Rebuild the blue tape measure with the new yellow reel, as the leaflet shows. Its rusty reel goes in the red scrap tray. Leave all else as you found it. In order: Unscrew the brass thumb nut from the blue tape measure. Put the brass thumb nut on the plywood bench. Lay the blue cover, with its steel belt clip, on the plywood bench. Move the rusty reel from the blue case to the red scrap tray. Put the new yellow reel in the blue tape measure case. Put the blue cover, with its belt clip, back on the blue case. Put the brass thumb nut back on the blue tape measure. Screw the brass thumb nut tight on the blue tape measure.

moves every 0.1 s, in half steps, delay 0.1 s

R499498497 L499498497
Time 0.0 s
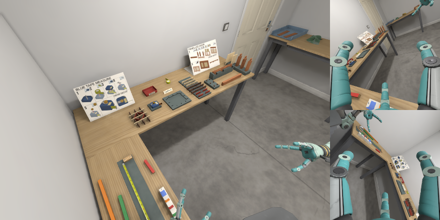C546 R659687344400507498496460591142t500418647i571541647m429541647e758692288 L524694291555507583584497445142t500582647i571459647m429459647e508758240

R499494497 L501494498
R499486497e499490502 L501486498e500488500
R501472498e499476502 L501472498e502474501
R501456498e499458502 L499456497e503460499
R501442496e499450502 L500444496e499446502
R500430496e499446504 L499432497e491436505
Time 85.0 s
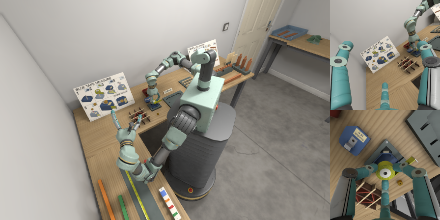C546 R470727497501600500572499430039t500473647i524514646m475515646e522650541 L443652379476507597597497524142t500582647i571459647m429459647e470716333

R503508500t500508497i488495496m511493496
R503512500
R503516500
R503522500
R504524501
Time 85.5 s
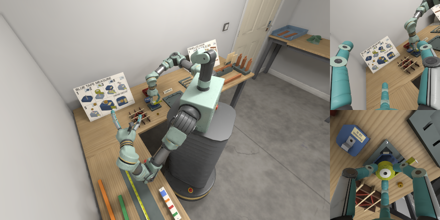C546 R470730497501600500572499431039t500473646i524514646m475514646e522652540 L443652379476507597597497524142t500582647i571459647m429459647e470716333

R504524501
R503524502
R502520501e495508496
R502516501i489494496m512494495
R503512500
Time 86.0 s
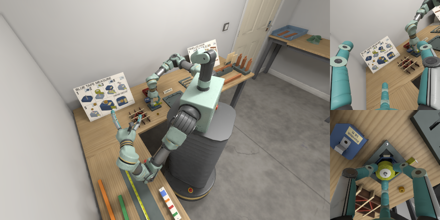C546 R470735497501600500572499431039t500473646i524514646m475514646e522655540 L443652379476507597597497524142t500582647i571459647m429459647e470716333

R503510500
hold
hold
hold
hold
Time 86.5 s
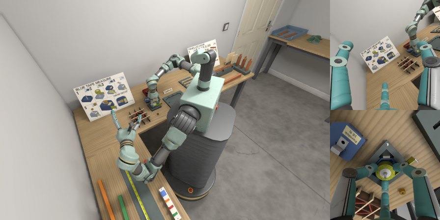C546 R470737497501600500572500431039t500473646i524514647m475514646e521656540 L443652379476507597597497524142t500582647i571459647m429459647e470716333

Rt500504499i494497498m506497498
Rt500499500i499500500m500499500
Rt500498500i501501500m499501500
Rt500497500i502501500m498501500
Rt500497500i503502500m497502500
Rt500492500i507504500m493504500
Rt500485500i513507500m487508500
Rt500486500i513507500m490506500
Ri512506499m493504500
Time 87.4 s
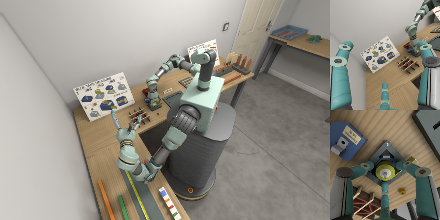C546 R470737497501600500572499431063t500460647i534520647m465520646e521656540 L443652379476507597597497524142t500582647i571459647m429459647e470716333

Ri505503500
Ri501500500
hold
R503490500i498499500
R503478500
R499462504500496500500i499500500
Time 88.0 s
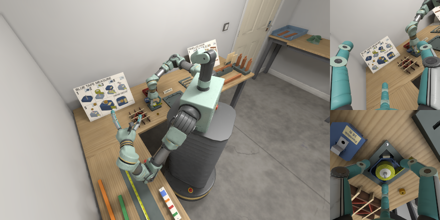C546 R470736497501600500572499431075t500454647i540523647m461523646e521655540 L443652379476507597597497524142t500582647i571459647m429459647e470716333

R493452512500488500500
R485454523500474500500
R472466537500460500500
R461480551500444500500
R451490564500430500500
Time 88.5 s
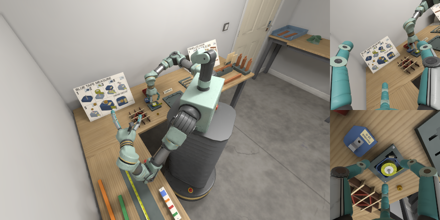C546 R467729501501600500582499443075t500454647i539523647m461523646e522650540 L443652379476507597597497524142t500582647i571459647m429459647e470716333

R448496568499422502500
R448498568499422502500
R453504562499428502500
R459512554502436501500
R468522541502452501500
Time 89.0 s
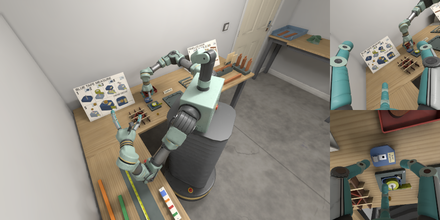C546 R456729514501600500599499490075t500454647i539523647m461523646e519647538 L443652379476507597597497524142t500582647i571459647m429459647e470716333

R483530525502470501500
R494526511
R500518503
hold
hold
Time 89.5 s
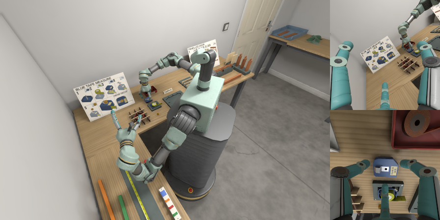C546 R453734518501600500600499507075t500454647i539523647m461523646e516650537 L443652379476507597597497524142t500582647i571459647m429459647e470716333

hold
hold
R503510500
R503520500
R503528500
R503528500
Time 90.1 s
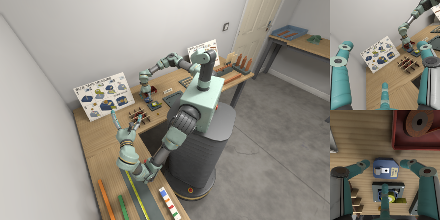C546 R453736518500600500600500507075t500454647i539523647m461523646e516651536 L443652379476507597597497524142t500582647i571459647m429459647e470716333

R503524500
R502520501
hold
R503506500
R503500500
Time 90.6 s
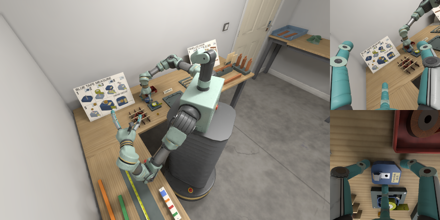C546 R453741518500600500600499507075t500454647i539523647m461523646e516654536 L443652379476507597597497524142t500582647i571459647m429459647e470716333

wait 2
Rt500504500i496498500m503498500
Rt500505500i496497500m504497500
Rt500505500i496497500
Rt500505500i496497500m504498500
Rt500505500i495498500m504498500
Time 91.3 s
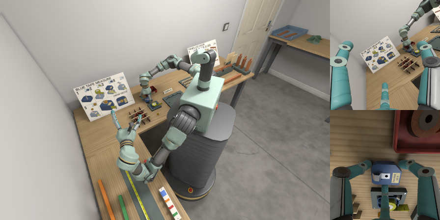C546 R453741518500600500600500507066t500459647i536520647m464520646e516655536 L443652379476507597597497524142t500582647i571459647m429459647e470716333

Rt500505500i495498500m504498500
Rt500503499i496498499
Rt500508498i490494497m510494497
Rt500513497i484490495m517490495
Rt500514496i483489494m518490494
